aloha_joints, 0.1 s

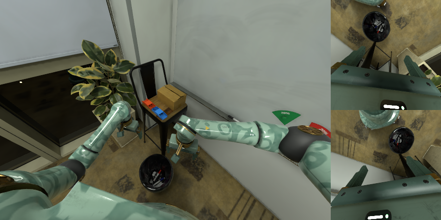R joints 75 12 -99 101 -140 98 -117, 349 7 972, 0 0 -100, 0 100 0, 110. L joints 17 26 -11 101 82 -139 69, 409 311 922, 0 0 -100, 0 100 0, 110. Torso joints 450. Base. Head 15 45. Camera 112 20 1490, 68 19 -71, 26 -97 0
[0.291, 0.451, -0.191, 1.759, 1.437, -2.427, 1.196, 1.00, 1.310, 0.202, -1.727, 1.766, -2.435, 1.709, -2.049, 1.00, 0.450, 0.000, 0.000, 0.000, 0.265, 0.784]

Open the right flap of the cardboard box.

[0.289, 0.452, -0.188, 1.760, 1.438, -2.425, 1.193, 1.00, 1.311, 0.199, -1.728, 1.766, -2.436, 1.711, -2.047, 1.00, 0.450, 0.010, -0.023, 0.032, 0.265, 0.784]
